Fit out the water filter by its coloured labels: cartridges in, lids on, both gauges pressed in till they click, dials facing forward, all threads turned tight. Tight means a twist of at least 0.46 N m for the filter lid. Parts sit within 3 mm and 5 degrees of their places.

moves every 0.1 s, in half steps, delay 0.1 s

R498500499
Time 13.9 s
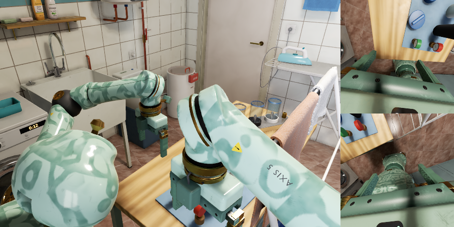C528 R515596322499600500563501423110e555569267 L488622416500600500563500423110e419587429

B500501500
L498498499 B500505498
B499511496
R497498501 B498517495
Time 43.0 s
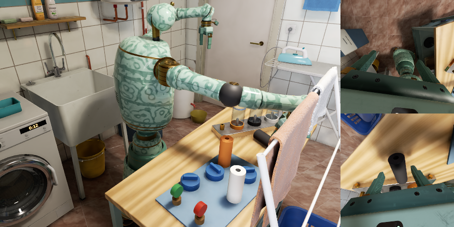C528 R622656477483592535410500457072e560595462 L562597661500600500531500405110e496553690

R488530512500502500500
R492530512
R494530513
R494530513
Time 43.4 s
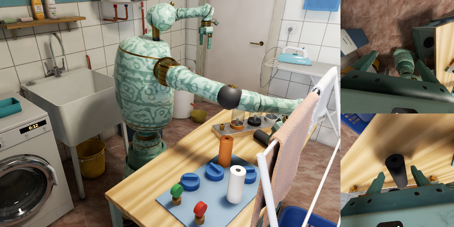C528 R620662479484592535409500459072e558597460 L562597661500600500531500405110e496554690

R494528513
R493524510
R497514505
hold
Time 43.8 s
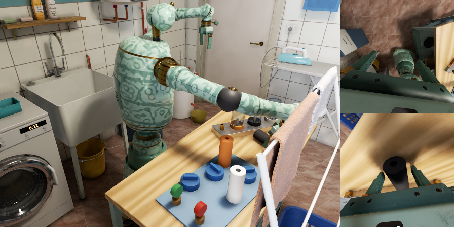C528 R619669482484592535409500459072e558599460 L562597661500600500531500405110e496553690

hold
R498498499500500500469
hold
hold
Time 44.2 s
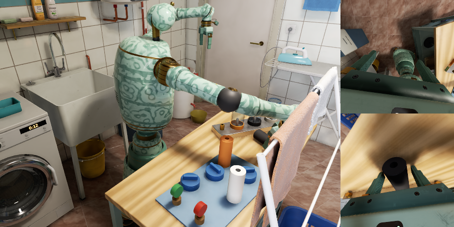C528 R619669482484592535409500459064e558600460 L562597661500600500531500405110e496553690

hold
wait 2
R499470502
R499440502
R497416507496500498500
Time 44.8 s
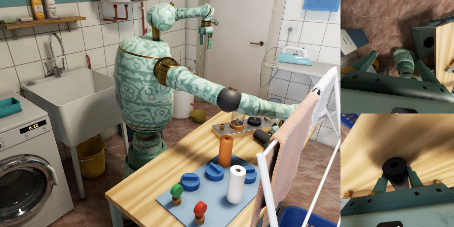C528 R619667482484592535409500459051e558599460 L562597661500600500531500405110e496554690

R493402514491500496500
R491396522487500494500
R491396527487500494500
R491398527486500493500
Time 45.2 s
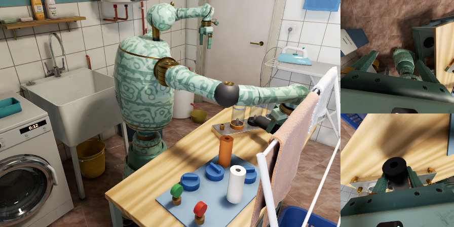C528 R618647485487595529409500459051e554591456 L562597661500600500531500405110e496553690

R490400531483500494500
R489418537481500493500
R485438544478500491500
R484456552473500487500
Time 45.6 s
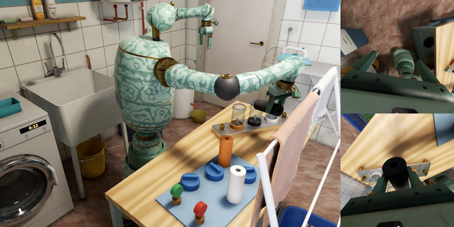C528 R617628491492598519409500459051e554585456 L562597661500600500531500405110e496553690

R484470557469500485500
R483474558467500486500
R482476560467500486500
R482476560468500487500
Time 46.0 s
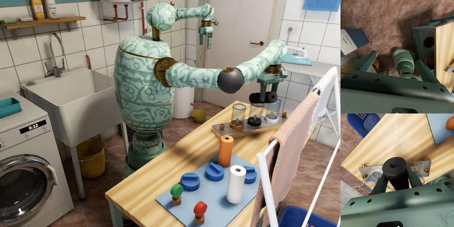C528 R613620502502600497409500459051e558579461 L562597661500600500531500405110e496553690

R480476559468500487500
R480476559468500484500e529448560
R482480560468498484500e524438569
R482484560468498487500e521434581
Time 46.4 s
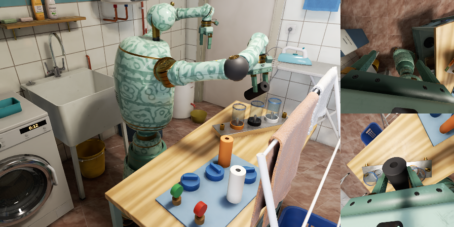C528 R609614517514594469409500459051e565570472 L562597661500600500531500405110e496553690

R480492559468500487500e518436593
R480516559467500486500e521458599
R482544560469500485500e528488607
R482560560469500485500e527502615
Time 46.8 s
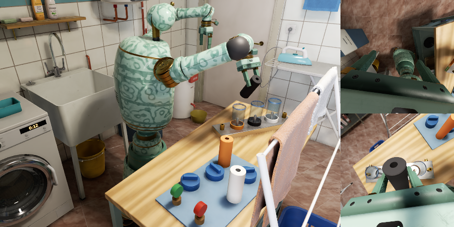C528 R605614530524581446409500459051e569558492 L562597661500600500531500405110e496553690

R482562560468500487500
R482562560468500487500
R479564561468500484500
R479564563468498484500e490542641
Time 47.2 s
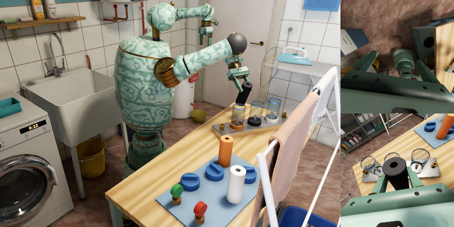C528 R602628544532562428409499460051e574561520 L562597661500600500531500405110e496553690

R482562560471498486500
R485550544480498490500
R491536524487498494500
R495522511495500497500
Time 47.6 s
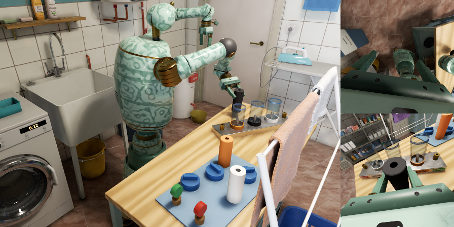C528 R598641556537541417409500459051e571572547 L562597662500600500531500405110e496553690

R497512505498500499500
hold
hold
hold
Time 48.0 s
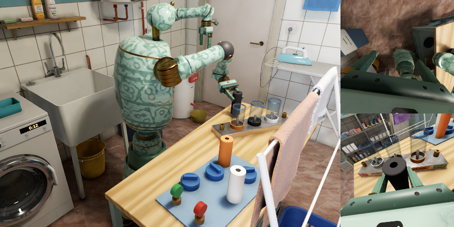C528 R597645558538538416409500459051e570575550 L562597661500600500531500405110e496553690

R498498499498500499500
hold
hold
R499510497502500501500
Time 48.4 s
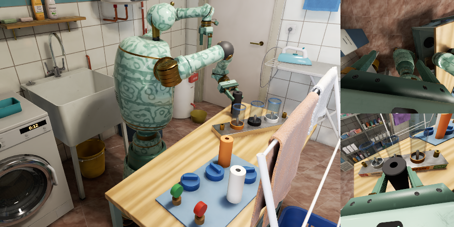C528 R597645558538538416409500459051e570576551 L562597661500600500531500405110e496553690

R497522496504500502500
R497522496
R498516499
R500512500
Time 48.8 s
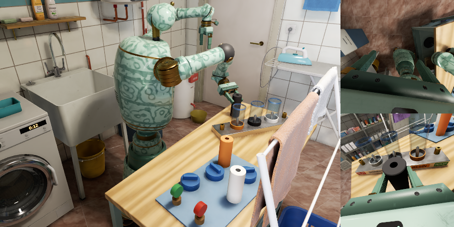C528 R597649557538539416409500459051e570578550 L562597661500600500531500405110e496553690

R500512500500500500521
R498508499
R498508499
hold
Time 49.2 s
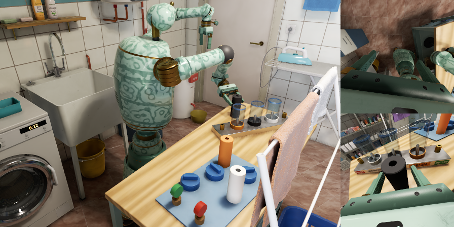C528 R597651557538539416409500459072e571580551 L562597661500600500531500405110e496553690

hold
hold
R500470500
R500440500
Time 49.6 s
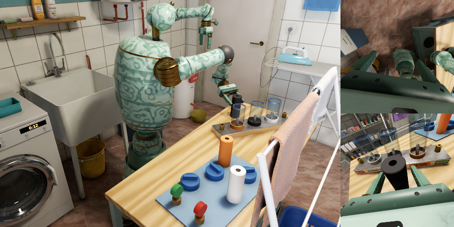C528 R597651557538539416409500459072e571581551 L562597661500600500531500405110e496553690

R498428499504500502500
R496432498507500503500e498444472
R499458497518500509500e509464453
R501484498530502512500e521486437
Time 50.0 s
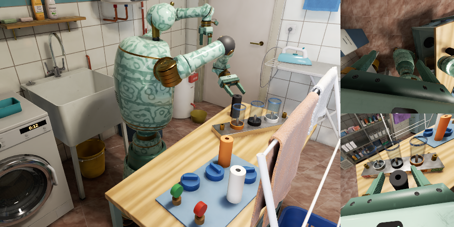C528 R597636558537544418409500458072e570569547 L561597661500600500531500405110e496553690

R501498498533502514500
R500502500533500514500
R497502501532500516500
R497500501534500516500
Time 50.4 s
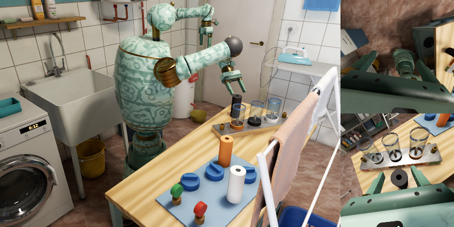C528 R597636558531567432409500459072e574567532 L562597661500600500531500405110e496554690

R497500501535500515500
R497500501533500514500
R499500502532500516500
R499500502534500516500
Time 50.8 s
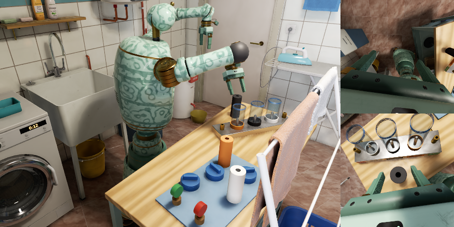C528 R597636558523583449409501459072e577569517 L562597661500600500531500405110e496554690

R497498501535502515500
R496498503535502515500
R498498504532500516500
R496498505532500516500
